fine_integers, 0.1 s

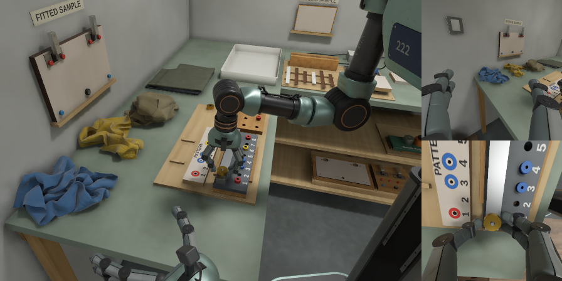R 409 -222 70, 0 0 -100, -98 22 0, 33, tips 0 -26 146, 12 25 146, -12 25 147. L 593 104 229, 63 -77 -7, -77 -63 -5, 126, tips 0 75 145, 12 -74 147, -12 -74 147. Base. Camera 525 388 635, -10 -79 -60, -99 11 3
40898,-22193,6989,-19657,24501,-60,3345,0,-2589,14557,1152,2477,14624,-1152,2455,14664,59317,10356,22929,17569,-8866,16773,12610,0,7514,14545,1151,-7408,14653,-1152,-7408,14653,0,0,0

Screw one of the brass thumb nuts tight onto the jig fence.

40906,-22220,6912,-18828,25157,-49,2414,0,-2143,14557,1152,2129,14624,-1151,2009,14664,59321,10370,22927,17561,-8882,16789,12610,0,7516,14544,1151,-7410,14652,-1152,-7410,14652,4,0,0
